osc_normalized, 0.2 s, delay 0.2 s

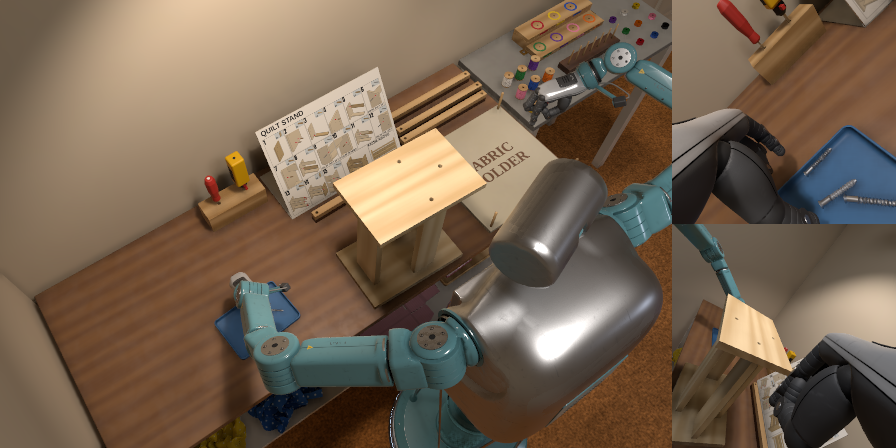R 361 -335 1263, 7 33 -94, 47 82 33, 0, tips 21 44 80, 17 48 125, 6 44 75. L 535 415 880, -6 1 -100, -100 -2 6, 49, tips 15 -3 124, 15 -90 125, 6 -43 74. Base. Camera -163 575 2397, 43 -28 -86, -57 -82 -2

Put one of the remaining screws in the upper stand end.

[0.000, 0.000, 0.000, 0.000, 0.000, 0.000, 1.00, 0.000, 0.000, 0.000, 0.000, 0.000, 0.000, 0.000, 0.000, 0.000, 0.000, 0.004, -0.068, -0.009, 0.029, -0.010, -0.02, 0.000, 0.000, 0.000, 0.000, 0.000, 0.000, 0.000, 0.000, 0.000, 0.000, 0.000, 0.000]
